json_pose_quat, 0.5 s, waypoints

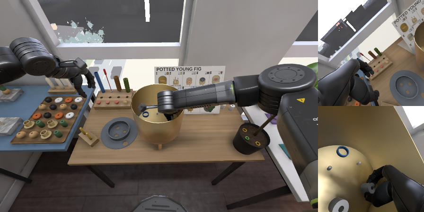R 490 -30 148, -10 -20 -97, 99 1 -11, 20, tips 15 28 124, 24 65 125, 6 62 125, -10 43 55, -22 42 51. L 489 322 323, -1 0 -100, -100 1 1, 46, tips 15 -17 124, 24 -77 126, 7 -77 126, -10 -40 66, -22 -39 59. Base. Head 3 46. Camera 85 6 685, 67 3 -74, 5 -100 0
{"right": {"position": [0.490, -0.030, 0.148], "rotation": [0.035, 0.697, 0.708, -0.109], "gripper": 0.020, "thumb": [0.015, 0.028, 0.124], "index": [0.024, 0.065, 0.125], "middle": [0.006, 0.062, 0.125], "ring": [-0.010, 0.043, 0.055], "little": [-0.022, 0.042, 0.051]}, "left": {"position": [0.489, 0.322, 0.323], "rotation": [0.004, 0.702, -0.712, -0.003], "gripper": 0.046, "thumb": [0.015, -0.017, 0.124], "index": [0.024, -0.077, 0.126], "middle": [0.007, -0.077, 0.126], "ring": [-0.010, -0.040, 0.066], "little": [-0.022, -0.039, 0.059]}, "base": [0.000, 0.000, 0.000], "head": [0.052, 0.803]}

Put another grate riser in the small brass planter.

{"right": {"position": [0.487, -0.028, 0.193], "rotation": [0.035, 0.694, 0.711, -0.107], "gripper": 0.034, "thumb": [0.015, 0.021, 0.124], "index": [0.024, 0.072, 0.125], "middle": [0.006, 0.071, 0.125], "ring": [-0.010, 0.042, 0.057], "little": [-0.021, 0.041, 0.051]}, "left": {"position": [0.490, 0.322, 0.322], "gripper": 0.045, "little": [-0.021, -0.039, 0.059]}}
